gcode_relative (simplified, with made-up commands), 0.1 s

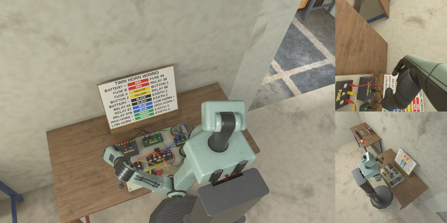R 359 310 244, 46 -45 -76, 69 72 0, 27, tips 22 24 129, 22 88 131, 8 53 90, -14 48 80. Base. Camera -294 327 1574, 51 -22 -83, -35 -93 3

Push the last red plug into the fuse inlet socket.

M2
